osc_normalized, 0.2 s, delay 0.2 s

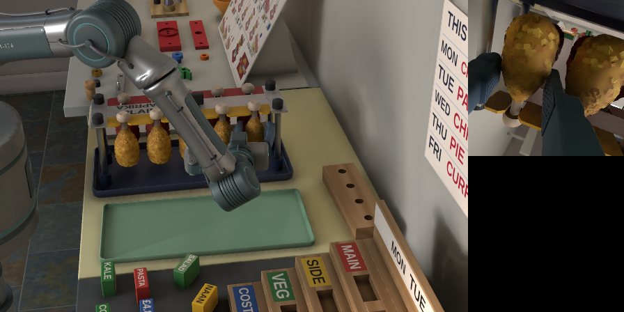R 620 -208 114, 44 90 -5, -90 44 -1, 50. Camera 77 -1534 912, 31 80 -52, 93 -38 -2

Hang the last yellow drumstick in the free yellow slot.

[0.001, 0.002, 0.002, 0.000, 0.000, 0.000, -0.34]
